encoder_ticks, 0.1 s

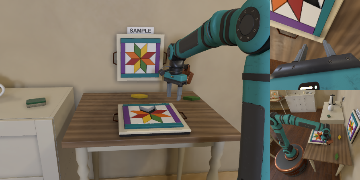R joints 15 5 103 0 72 60, 677 -168 73, 0 1 -100, 97 25 0, 54. Base. Camera -121 414 424, 86 -39 -31, -41 -91 1
2224,2110,3216,2053,2867,2732,54,0,0,2048

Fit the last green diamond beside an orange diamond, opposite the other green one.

2277,2164,3151,2049,2877,2760,54,0,0,2048
